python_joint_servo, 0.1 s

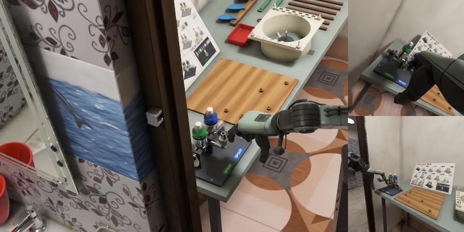R joints -103 -23 122 -35 -63 47, 96 376 81, 11 20 -97, 46 86 23, 63, tips 19 -1 149, 17 110 150, 8 53 89, -13 48 80. Torso joints 789. Camera -1084 283 1347, 71 18 -68, 15 -98 -10
arm.servo_j([-1.795, -0.394, 2.137, -0.608, -1.093, 0.813])
arm.gripper.move(0.063)
arm.move_thumb(0.019, -0.001, 0.149)
arm.move_index(0.017, 0.110, 0.150)
arm.move_middle(0.008, 0.053, 0.089)
arm.move_ring(-0.013, 0.048, 0.080)
torso.move(0.789)

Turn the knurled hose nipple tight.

arm.servo_j([-1.841, -0.335, 2.099, -0.623, -1.136, 0.836])
arm.gripper.move(0.064)
arm.move_thumb(0.020, -0.001, 0.149)
arm.move_index(0.019, 0.112, 0.150)
